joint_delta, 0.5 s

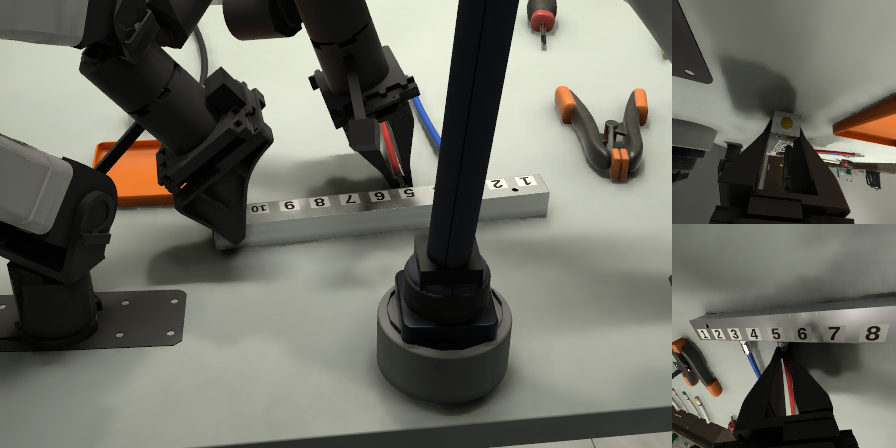R joints 62 41 74 80 101 55, 221 13 22, 5 -32 -95, -15 94 -32, 11. L joints 33 -45 160 38 62 -43, 166 166 18, 9 -62 -78, 99 12 1, 30. Camera -638 103 578, 82 -3 -58, -4 -100 -1

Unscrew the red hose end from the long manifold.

R384237898077253396490 L500500500500500500490
